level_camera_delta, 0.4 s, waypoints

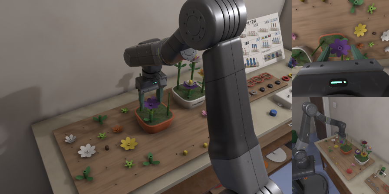R 19 610 769, 0 100 0, -88 0 -48, 68. Base. Camera 794, 0 60 80, 100 0 0

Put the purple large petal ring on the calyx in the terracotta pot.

R500522500500499499498 B500500500
